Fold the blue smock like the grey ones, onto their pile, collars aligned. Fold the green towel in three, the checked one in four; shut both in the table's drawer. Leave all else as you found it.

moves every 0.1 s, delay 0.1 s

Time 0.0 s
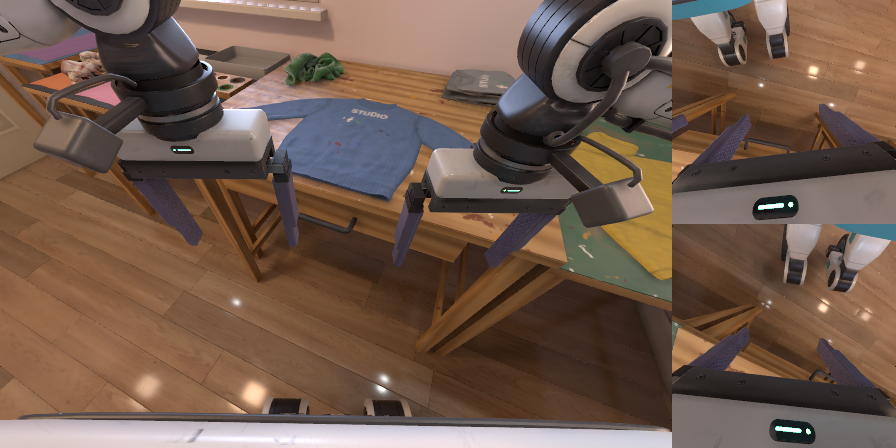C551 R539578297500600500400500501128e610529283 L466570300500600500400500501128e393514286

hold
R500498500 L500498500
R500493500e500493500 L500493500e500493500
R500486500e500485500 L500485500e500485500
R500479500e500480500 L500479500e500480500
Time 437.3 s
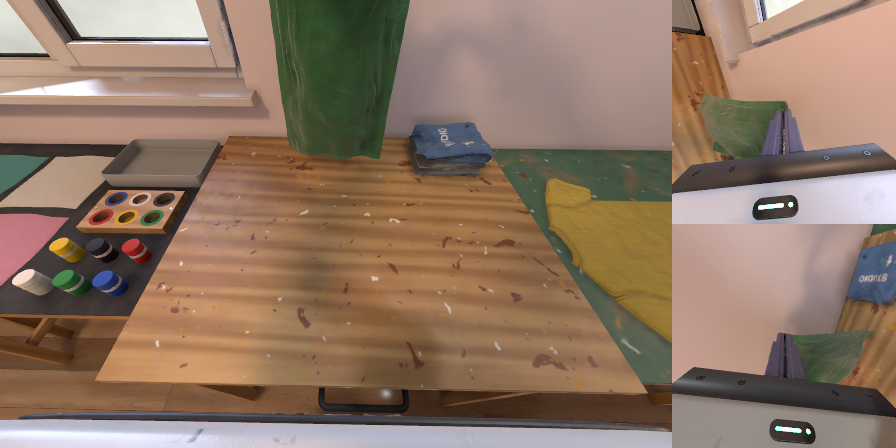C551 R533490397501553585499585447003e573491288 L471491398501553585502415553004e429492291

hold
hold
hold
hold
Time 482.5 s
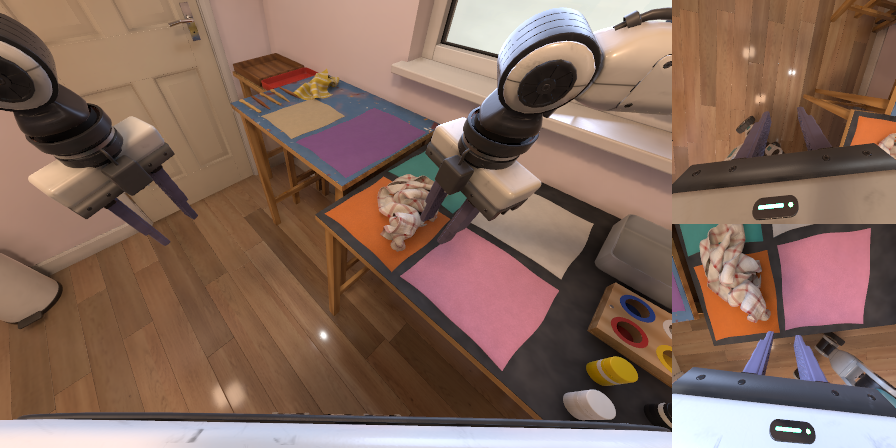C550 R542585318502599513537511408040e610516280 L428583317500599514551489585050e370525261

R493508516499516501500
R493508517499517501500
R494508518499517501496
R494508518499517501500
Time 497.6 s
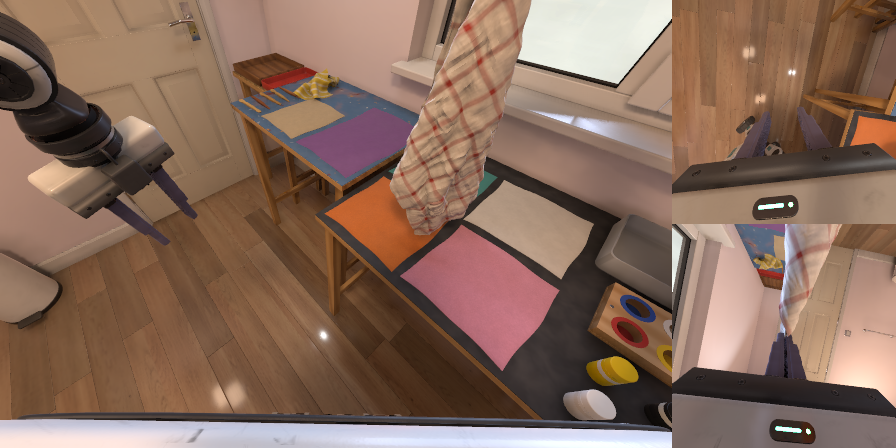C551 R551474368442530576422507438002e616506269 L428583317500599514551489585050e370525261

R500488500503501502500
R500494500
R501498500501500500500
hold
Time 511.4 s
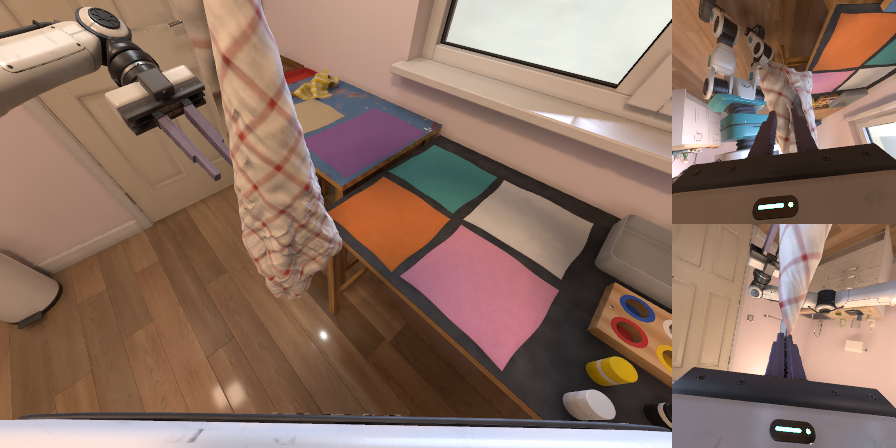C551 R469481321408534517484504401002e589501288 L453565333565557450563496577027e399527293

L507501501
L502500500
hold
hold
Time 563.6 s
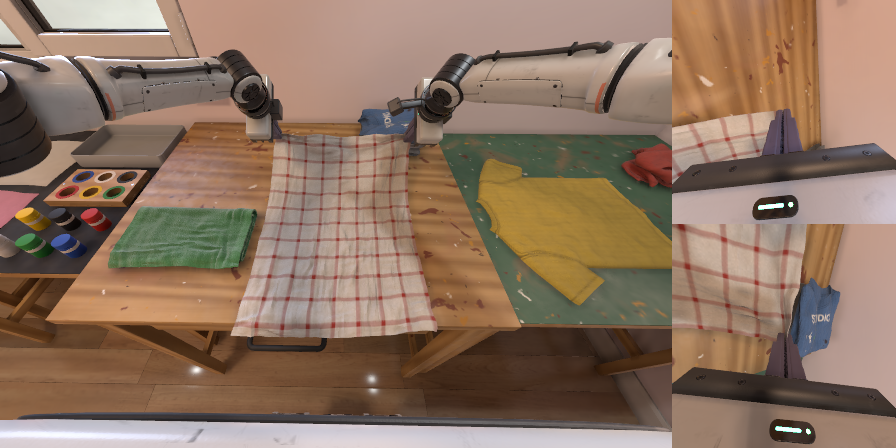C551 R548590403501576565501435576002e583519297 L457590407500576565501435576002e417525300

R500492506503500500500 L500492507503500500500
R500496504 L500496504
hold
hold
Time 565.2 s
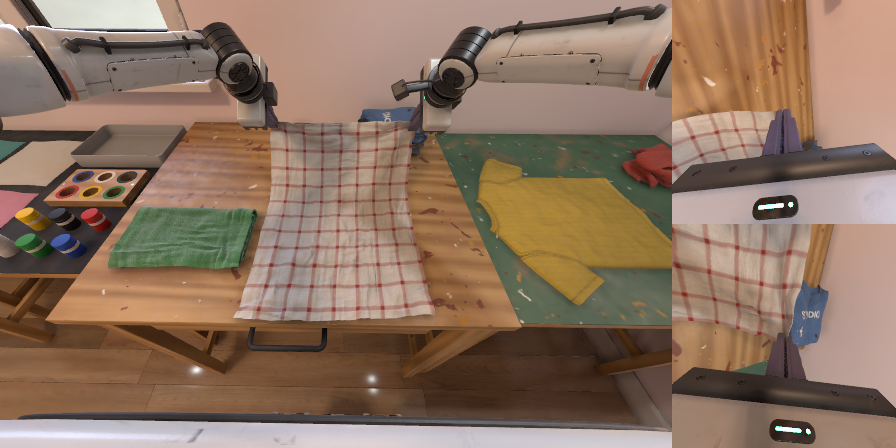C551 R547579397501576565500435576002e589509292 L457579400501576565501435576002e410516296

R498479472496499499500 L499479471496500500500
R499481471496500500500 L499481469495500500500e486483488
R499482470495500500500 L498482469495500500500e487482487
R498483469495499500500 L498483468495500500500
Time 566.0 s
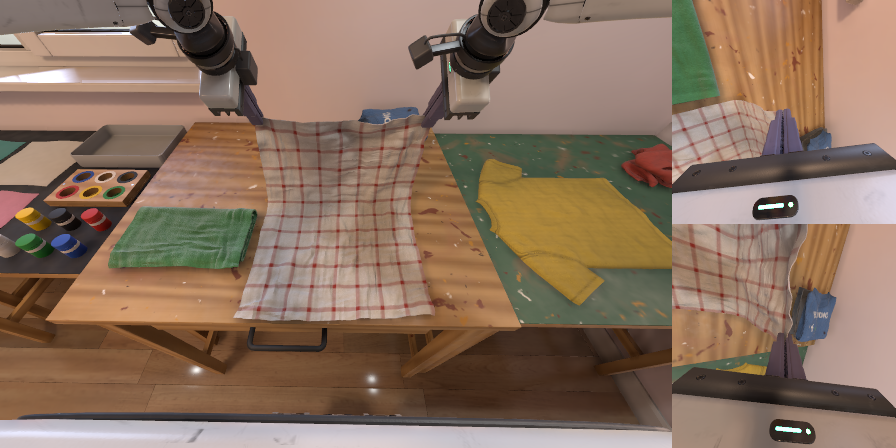C551 R547564372501583556497444583002e598497281 L456564374501583555501445583002e399505287

R499495464492499500500 L498495463492500500500
R498496464492499500500 L498497463492500500500e491492489
R499500464492500499500 L499500463492500500500e492493490
R499504464492500499500 L499504463492500500500e493496492
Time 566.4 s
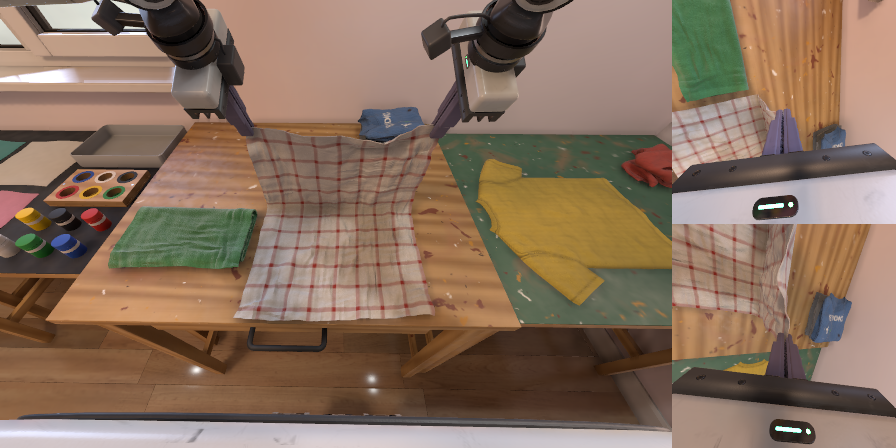C551 R546561356500589546497454589002e602495276 L455562358501589546501454589002e394502282

R498508464491499500500 L498507463491500501500
R498509464491499500500e506498493 L499509462491500501500
R499511465491499500500e505498493 L499511463491500500500
R499513465491499500500 L498513464491500500500
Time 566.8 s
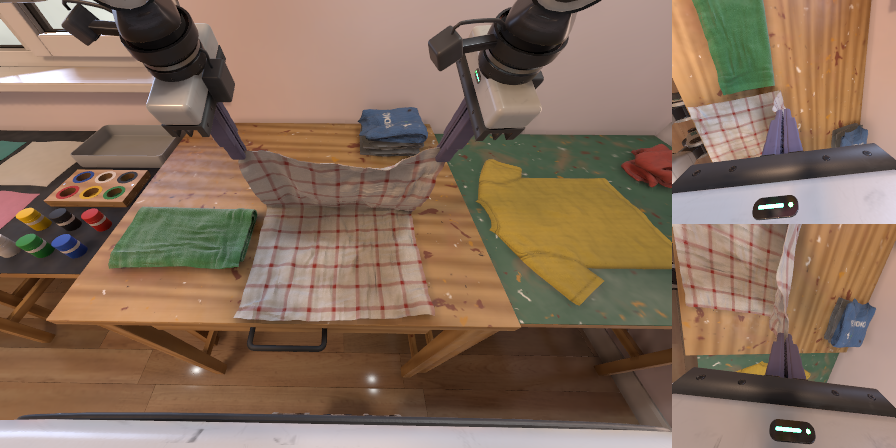C551 R545564340501594535496465593002e605494272 L455564341500594535501465594002e390502278

R499516466490499500500 L499516466491500500500
R499519467490500500500 L500519467490500500500
R499521469490500500500 L499520467490500500500e495504498
R499521469490499500500 L498521467490500500500e496504498
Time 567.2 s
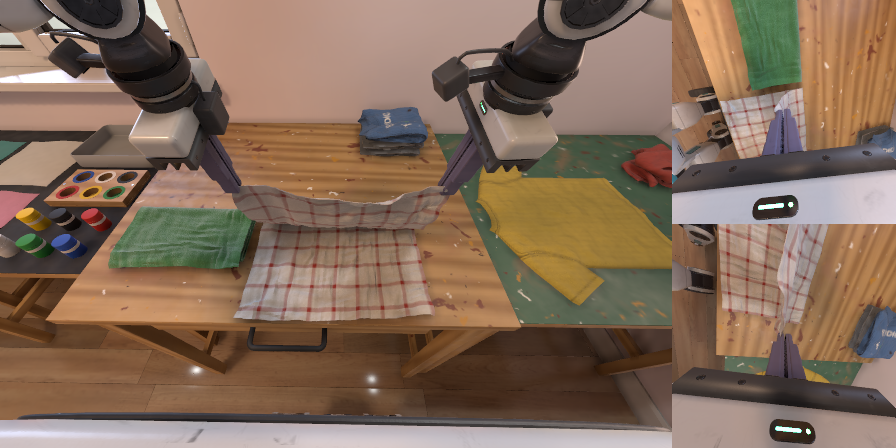C551 R545572324501598521495479598002e608495271 L454572324501598521501479598002e387504276

R499523471490499500500 L498523470490500500500e496507500
R499526473490499500500 L499527472489500500500e498510503
R499527475489499500500 L499528474489500500500
R499528476489499500500 L499528475490500500500
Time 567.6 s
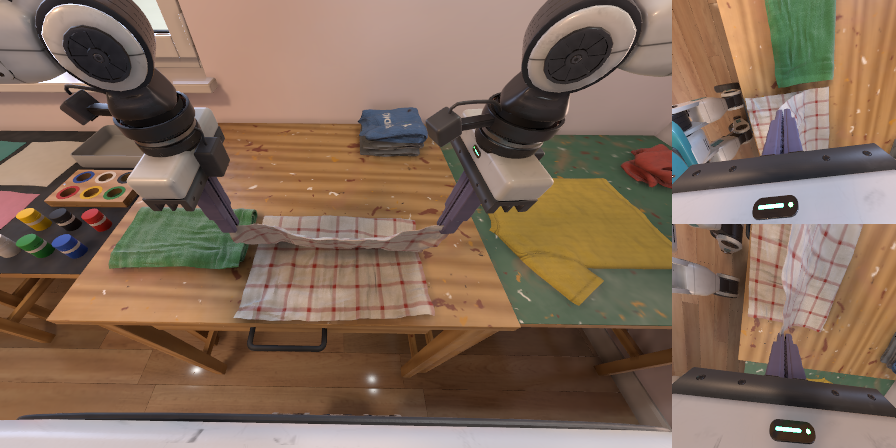C550 R545581313501600508493492599002e609498272 L454581313501600508501492600002e385507276

R499530479490499500500e497510510 L499529477490500500500
R499531481491500501500e497511510 L499531480491501500500
R499532483491500501500 L499532483491501500500
R499533485492499500500 L500532485491500500500
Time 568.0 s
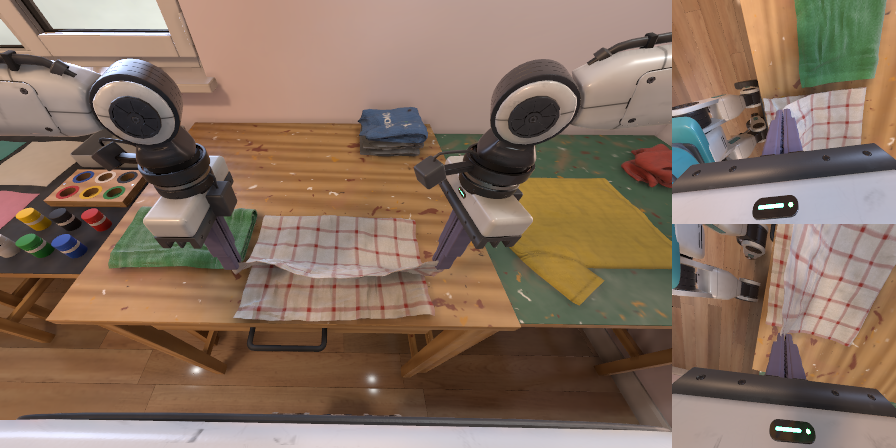C550 R544594303500600493493507599002e608503276 L453594303500600493502507600002e385512279

R499530489493499500500 L499530488493500501500
R499526493495499500500 L499527491495500500500
R500522495497500500500 L499522493497500500500e502508504
R500518496498500501500 L499518495498500500500e504504504
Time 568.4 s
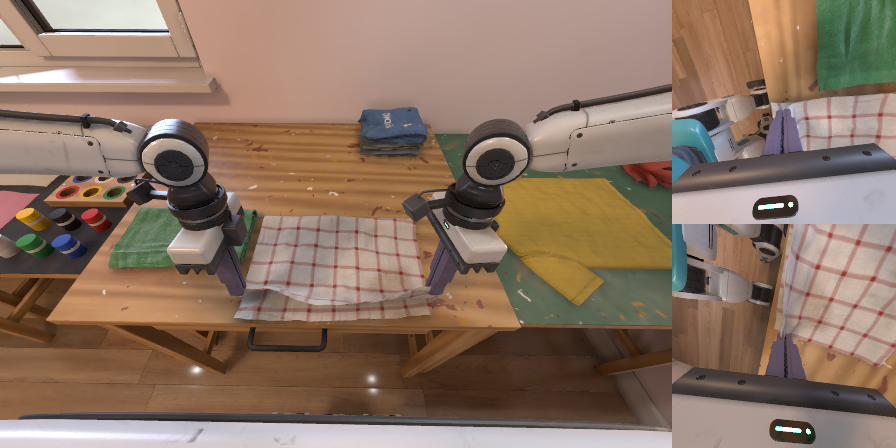C551 R544608298501598482491518598002e606510282 L453608297500598482502518598002e386519282

R500513497498500501500 L500513497498500500500e502505503
R500510498498500500500 L500510498
R499505499
hold
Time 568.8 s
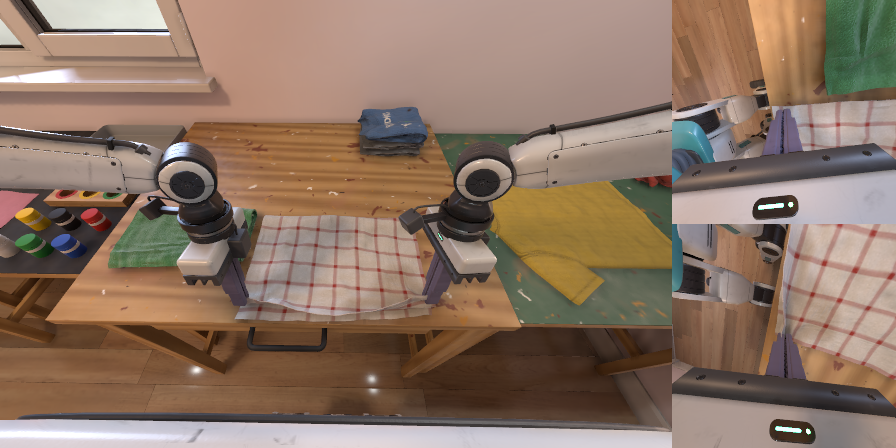C551 R544614297500598479491521597002e605513284 L453614296500598479502521598002e387521284

L500500500
hold
hold
R500497503501500500500 L500497503501500500500
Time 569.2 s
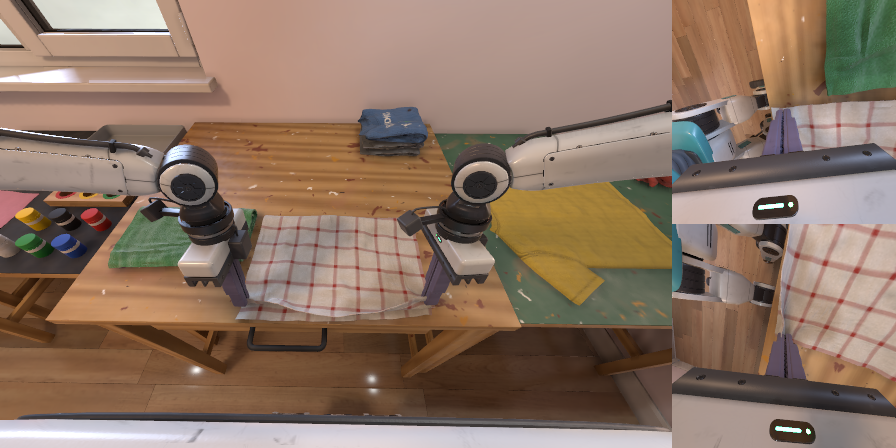C551 R544614297500598479491521597002e605514284 L453614296500598479502521598002e388522284

R501493507502500500500 L501493506502500500500
R501490511503500500500 L501488509503499500500
R500487514504500500500e499490497 L501485512504499500500
R500483518505501500500e499487496 L502481516505500500500
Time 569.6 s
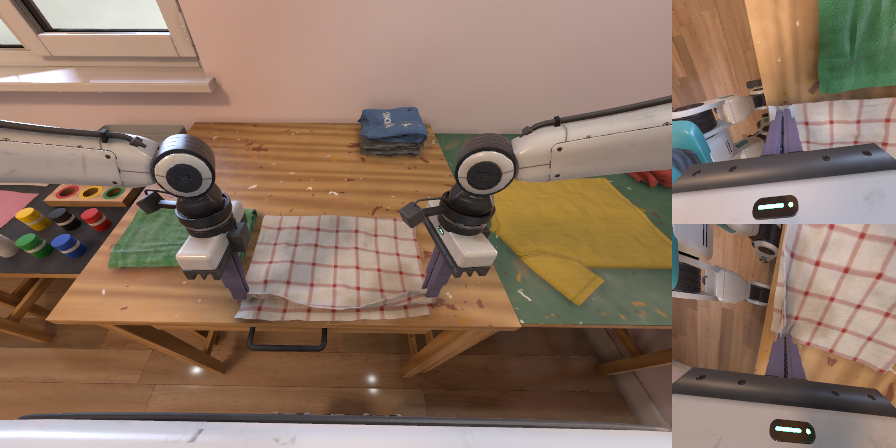C551 R544611300500598483491517598002e605512283 L453610299500598483501517598002e387520283

R501479521506501500500 L502478518506500500500
R501477524508500500500 L501475521508500500500
R501475526509500499500 L501474523508500500500
R500474528509500499500 L501473524509500500500
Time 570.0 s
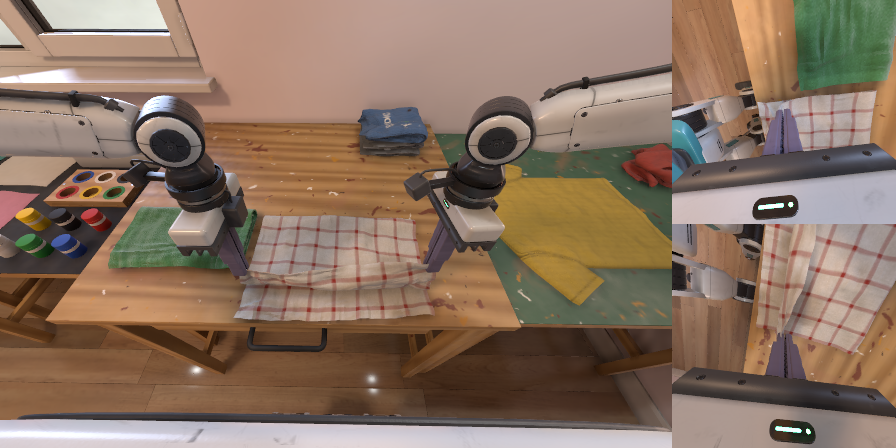C551 R544602310500600493492507599002e606507281 L453601307500600493501507600002e387516282

R501475528509500500500 L501473525509500500500
R501475527510500500500 L501474525509500500500e502486496
R501474527510500500500 L501474524509500500500
R500474527510500500500 L501474524510500500500
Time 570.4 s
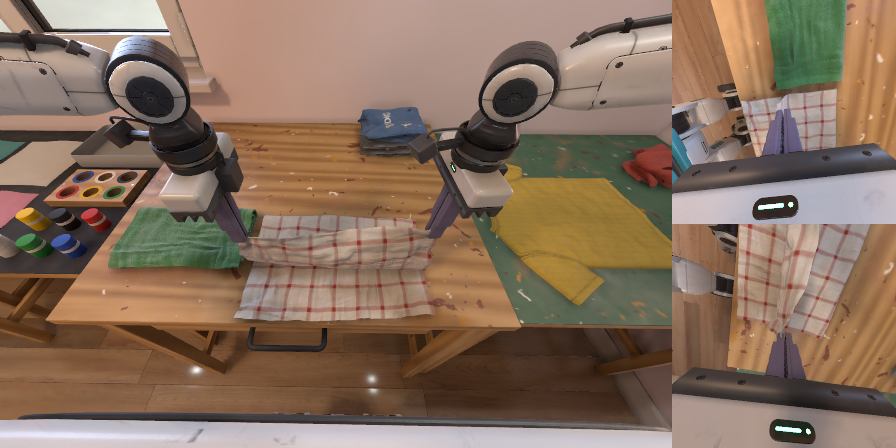C551 R544590322500600507492493599002e606503278 L454589318500600506501494600002e388510280

R500475527509500500500e497489496 L501474525510500500500
R501476528509500500500e496489497 L501475526509500500500
R501477530510500500500 L501476526509500500500
R501478531511500500500 L501478528509500500500
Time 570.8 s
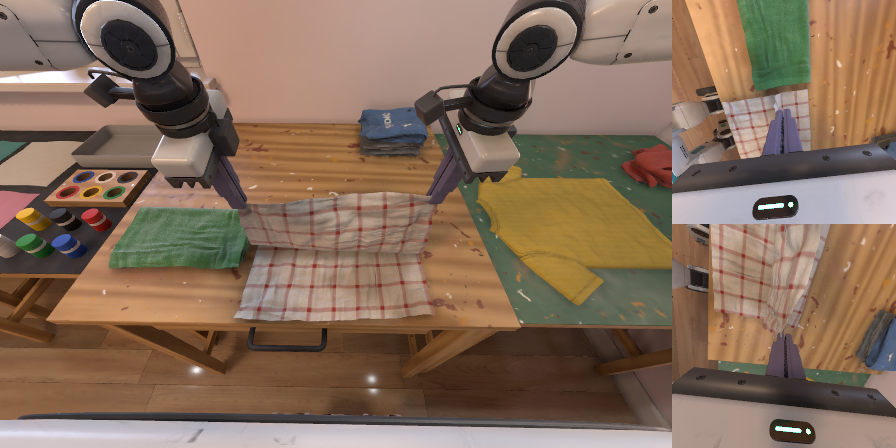C550 R545579334500598521492480598002e605499277 L454578329500598520501480598002e389506279

R501478531510500500500 L501479529509500500500
R501479532510500500500 L501479529509500500500
R500480532510500499500 L501479528509500500500e506492500
R500481530510500499500e493494501 L501481526508500500500e506492500
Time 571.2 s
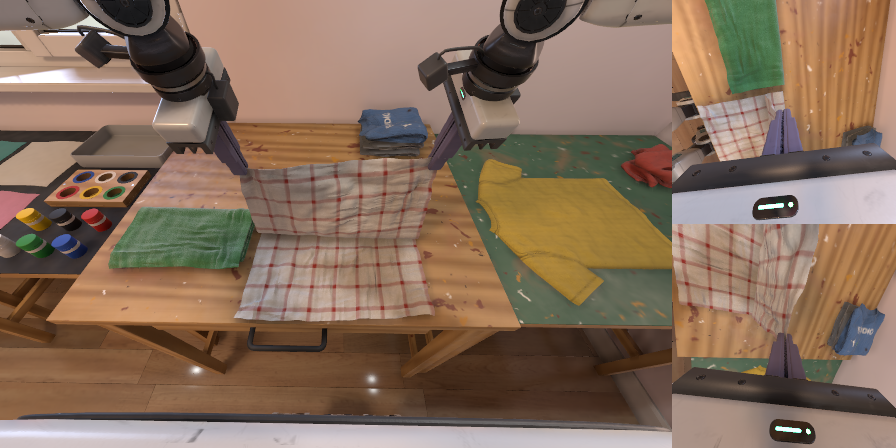C551 R545570348500594535492465593002e603497277 L455568341500594533501467594002e390504279

R501483528509500500500e494495501 L501483524507500500500
R501488524507500500500e495498503 L501488518506500499500
R500494520505500500500e494500505 L501492513505500500500
R499497515 L500495508503500500500
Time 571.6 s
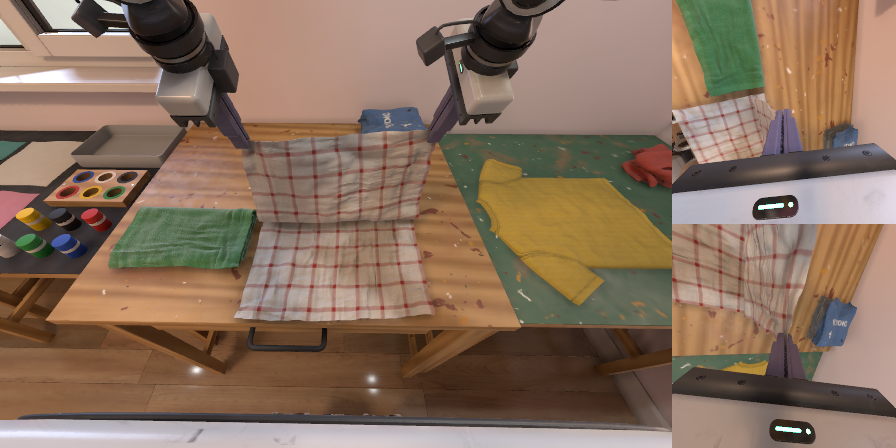C551 R545563360501589546492454589002e600495278 L455561351500591542501458591002e393501280

R500499511502500500500 L500498504
R500499506 L500499502
hold
hold
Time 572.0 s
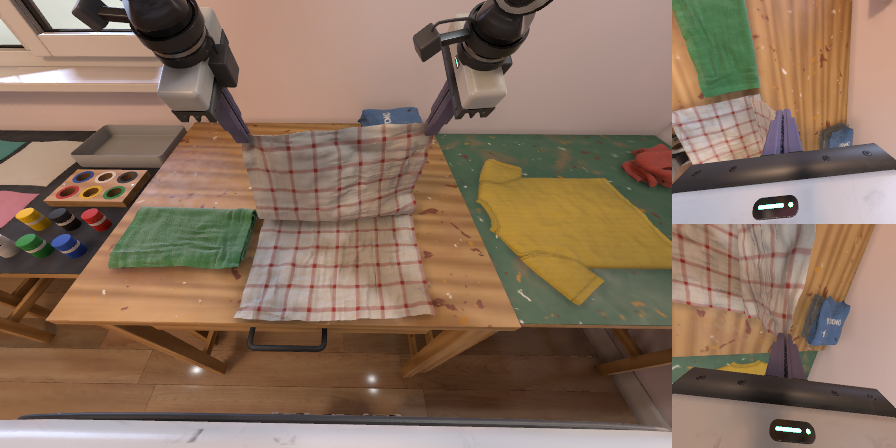C551 R545563363501588547492453588002e599496279 L455561352501590543501457590002e393501280

hold
hold
hold
hold
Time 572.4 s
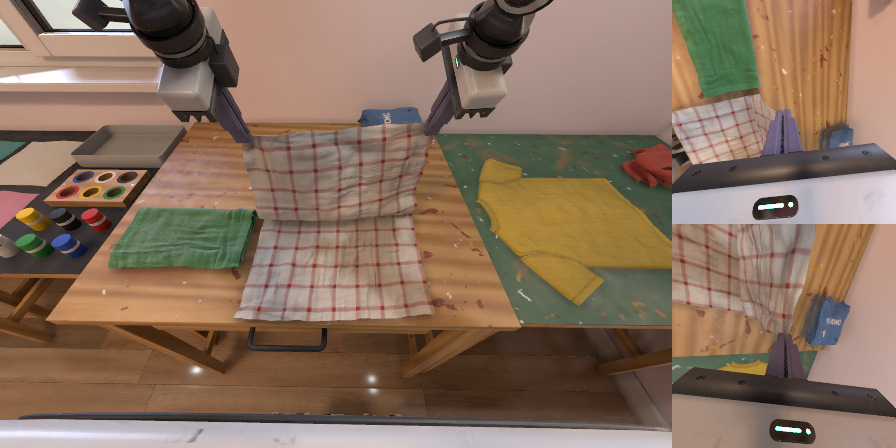C551 R545563363501588547492453588002e599496279 L455561352501590543501457590002e393501280

hold
hold
hold
hold
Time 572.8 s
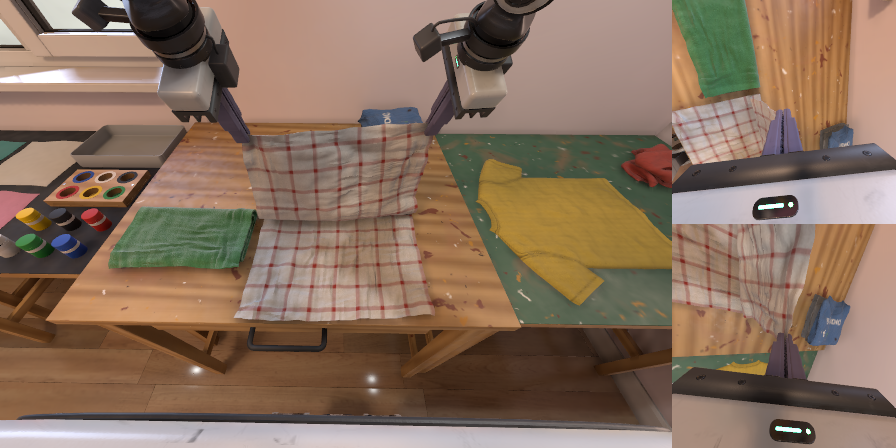C551 R545563363501588547492453588002e599496279 L455561352501590543501457590002e393501280

hold
hold
R500501497499500500500 L500501497
R500502493 L500502494499500500500
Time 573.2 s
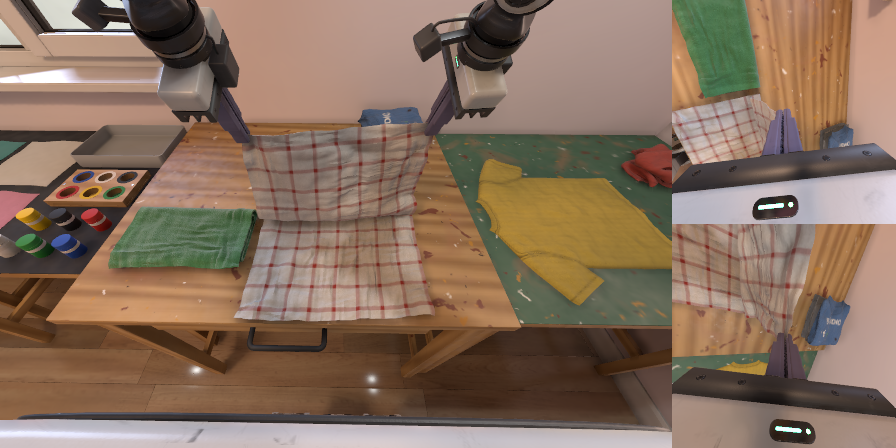C551 R545563363501588547492454588002e599496279 L455561352501590543501457590002e393501280

R500504487498500500500 L499502491498500500500
R500505483497500500500 L499503487497500500500
R500506479496500501500 L500505484496500500500
R500507475495501501500 L500506482496500500500
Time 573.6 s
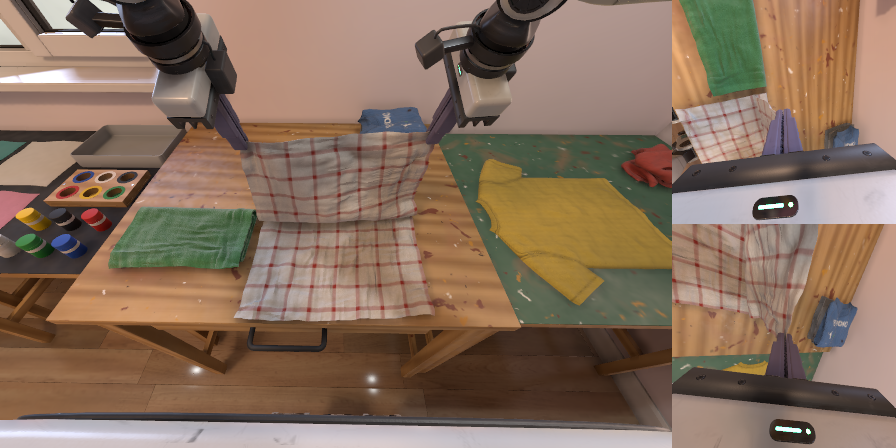C551 R545565357500590544492456590002e600496278 L455562347501592540501460592002e392501279

R500509472494501500500e506497493 L500506478495500500500
R500510469493500500500e506497493 L499507476494500500500
R500511468493500500500 L499510475493500500500
R500513469493500500500 L499512474493500500500
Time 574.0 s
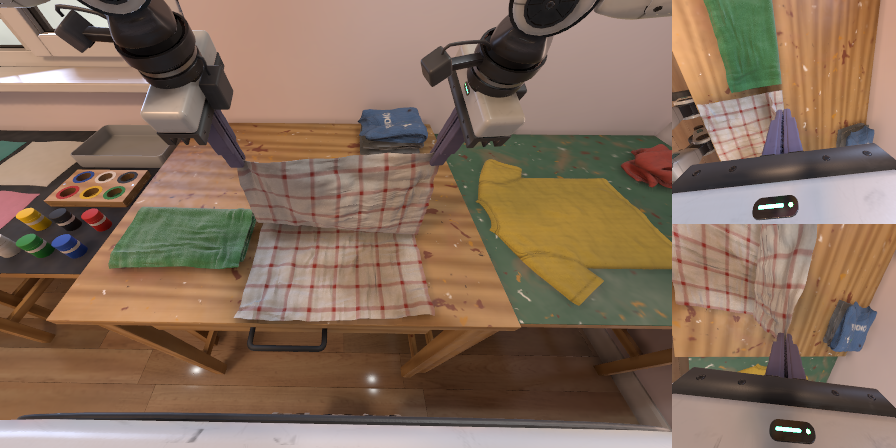C550 R545569344500593536493464593002e604495275 L455565338501594533501467594002e390502278

R499515469492500500500 L499514473493500500500
R499516469492500500500 L499516472492500500500e497501497
R499516470492500500500 L499517472492500501500
R499517471492500500500 L499517472492500500500
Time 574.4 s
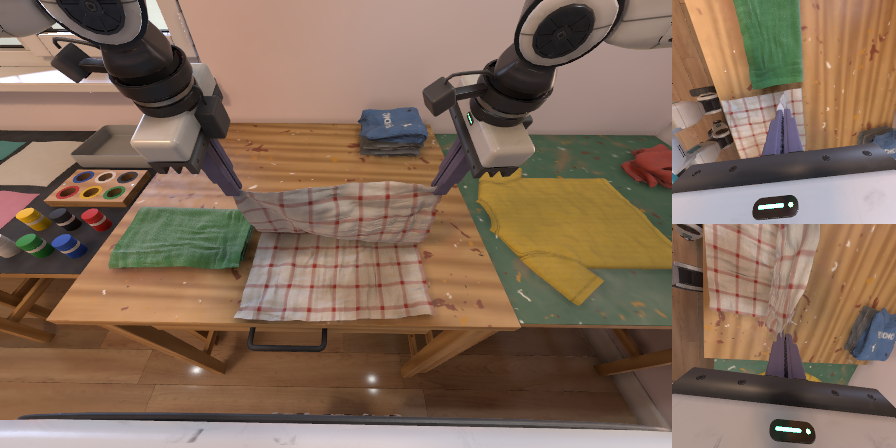C550 R545576329500597524493476597002e607497273 L455572324500598521501479598002e387503276

R499518472491500500500e502503500 L499519473491500500500
R499520473491500500500e501503501 L499521474491500500500
R499522475491500500500e501506504 L499523476491500500500
R499523476491500500500e500508506 L499524477491500500500
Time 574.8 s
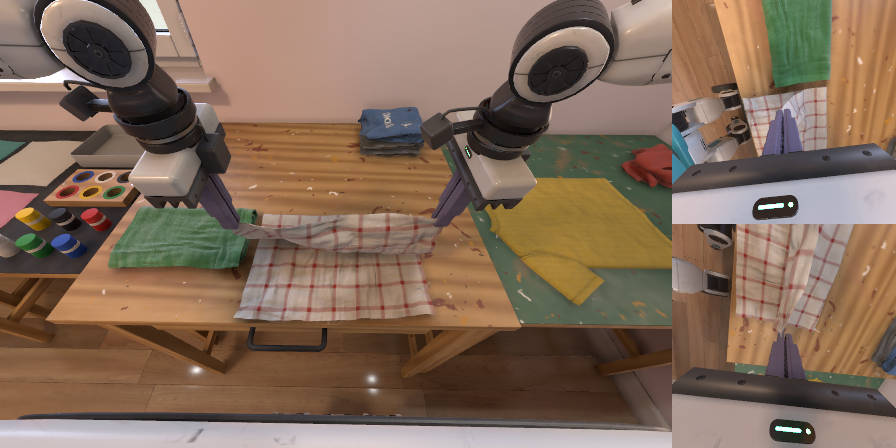C551 R545584319500599513493487599002e608498273 L454580314500599510501490599002e386506276

R499524477490500501500e500509506 L499526478491500500500
R499524478490500501500 L499526479491500500500
R499525480491500500500 L500527482492500500500
R499526481492500500500 L500528484493500500500
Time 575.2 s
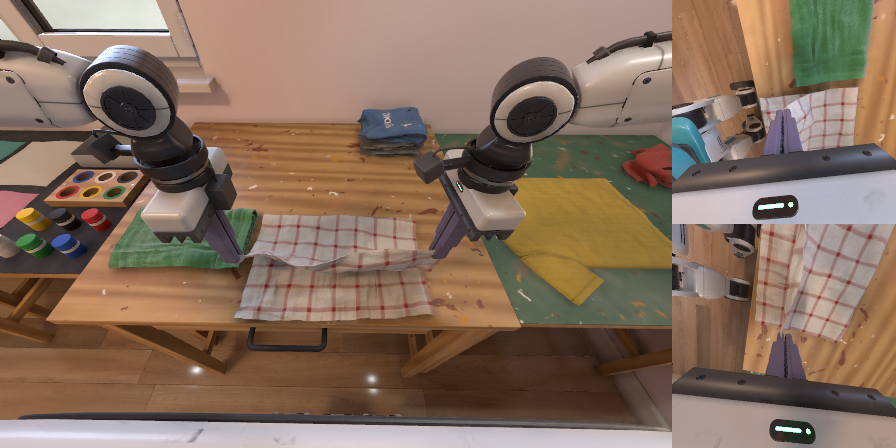C550 R544594309499600499493501600002e608502276 L454591305500600497501503600002e385510278

R499526483493500500500 L499529485493500500500
R499525484493500500500 L499529487493500500500e503511507
R499523486494500500500 L499527489495500500500
R499521489495500501500 L499524492497500500500
